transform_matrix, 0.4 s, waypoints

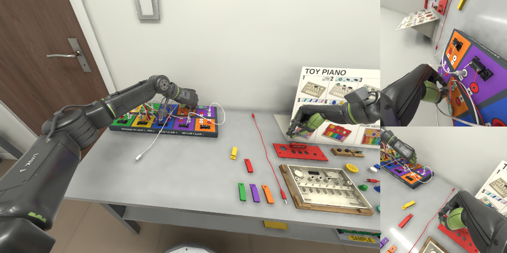R 471 -292 134, -8 36 -93, 97 23 0, 0, tips 13 39 123, 19 49 125, 6 43 68, -10 41 61, -21 40 55. L 684 64 62, 57 0 -82, -2 100 -1, 0, tips 13 -38 124, 17 -57 125, 7 -45 63, -10 -43 56, -22 -41 51. Base. Head 6 42. Camera 104 6 465, 74 8 -67, 10 -100 0
right matrix: -0.212 0.974 -0.083 0.471 0.906 0.228 0.356 -0.292 0.366 0.001 -0.931 0.134; gripper: 0.000; thumb: 0.013 0.039 0.123; index: 0.019 0.049 0.125; middle: 0.006 0.043 0.068; ring: -0.010 0.041 0.061; little: -0.021 0.040 0.055
left matrix: -0.820 -0.019 0.573 0.684 -0.023 1.000 0.001 0.064 -0.572 -0.012 -0.820 0.062; gripper: 0.000; thumb: 0.013 -0.038 0.124; index: 0.017 -0.057 0.125; middle: 0.007 -0.045 0.063; ring: -0.010 -0.043 0.056; little: -0.022 -0.041 0.051
base: 0.000 0.000 0.000
head: 0.100 0.733

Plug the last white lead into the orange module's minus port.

right matrix: -0.212 0.974 -0.083 0.472 0.906 0.228 0.356 -0.291 0.365 0.000 -0.931 0.134; thumb: 0.014 0.042 0.122; index: 0.019 0.051 0.125
left matrix: -0.815 -0.103 0.570 0.684 -0.092 0.995 0.048 0.067 -0.572 -0.014 -0.820 0.058; thumb: 0.020 -0.062 0.113; index: 0.021 -0.034 0.114; ring: -0.011 -0.042 0.056; little: -0.021 -0.041 0.052
